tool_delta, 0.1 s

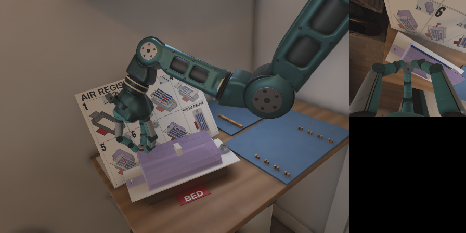R -135 373 525, -2 100 -1, 93 2 36, 19, tips 0 -16 152, 15 9 152, -17 10 152. Base. Camera 525, -6 49 87, 99 12 0

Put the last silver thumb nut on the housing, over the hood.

R489459526499501495485t500513494i483491491m516490491 B500500500
